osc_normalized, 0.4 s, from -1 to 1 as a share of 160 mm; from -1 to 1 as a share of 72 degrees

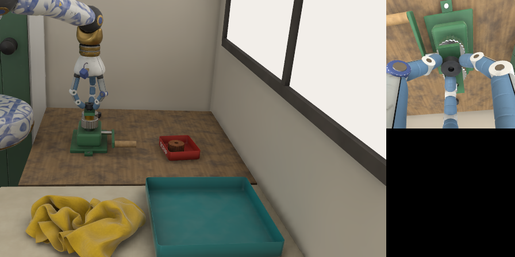R 401 5 140, 1 0 -100, -79 62 0, 29, tips 0 -22 147, 19 11 146, -20 11 146. Base. Camera 445 -1360 586, 19 92 -35, 98 -17 8

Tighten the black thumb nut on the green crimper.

[0.001, -0.003, -0.006, -0.004, 0.002, 0.105, 0.67, 0.000, 0.013, -0.003, 0.007, 0.003, -0.001, 0.014, -0.007, 0.000, 0.000, 0.000, 0.000]
